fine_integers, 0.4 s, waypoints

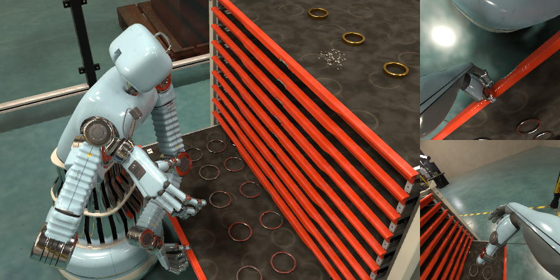R 520 -264 867, 43 71 -56, 73 -64 -24, 108, tips 16 23 126, 25 155 127, 7 155 127, -11 156 122, -28 156 103. L 399 -56 245, 74 66 -13, 10 9 99, 11, tips 16 -72 127, 24 -99 127, 6 -99 127, -11 -108 123, -28 -100 107. Camera 862 -970 1700, -28 70 -66, 93 36 -1
51981,-26425,86750,-22025,-8384,-9876,10800,1609,2281,12634,2491,15525,12730,654,15509,12731,-1140,15581,12247,-2802,15589,10297,39905,-5581,24531,8299,18469,16169,1107,1601,-7151,12679,2408,-9927,12660,644,-9889,12711,-1124,-10831,12253,-2766,-9997,10652

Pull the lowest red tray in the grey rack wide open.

52074,-26386,86755,-22007,-8447,-9863,10800,1608,2282,12634,2493,15526,12730,655,15507,12731,-1141,15580,12247,-2803,15589,10297,39768,-5788,24122,8391,18605,16025,4195,1581,-5894,12628,2404,-11795,12649,648,-11768,12673,-1127,-11829,12267,-2722,-11821,10634
